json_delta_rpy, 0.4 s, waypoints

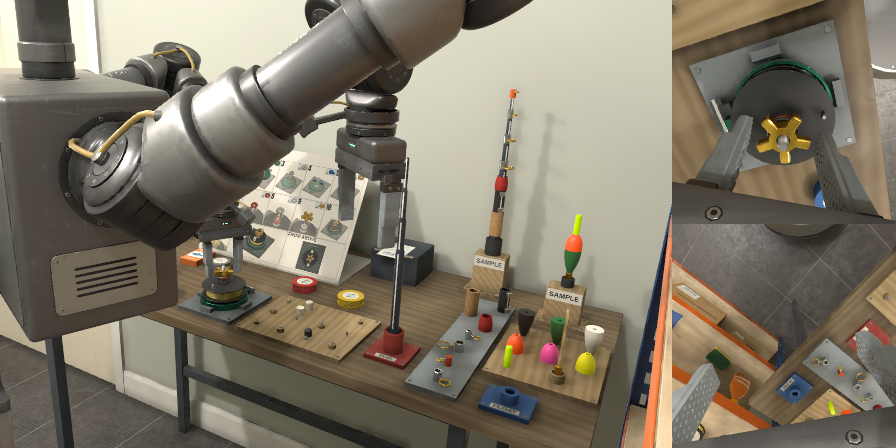R 355 -269 314, -1 0 -100, 26 97 0, 110. L 402 211 74, 0 0 -100, -99 14 0, 50. Camera -159 -835 561, 60 73 -31, 78 -62 4

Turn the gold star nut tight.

{"right": {"position": {"x": 0.5, "y": 0.3, "z": -0.1}}, "left": {"position": {"x": 0.2, "y": 0.2, "z": 0.4}, "rotation": {"roll": -0.1, "pitch": 0.5, "yaw": 49.2}}}
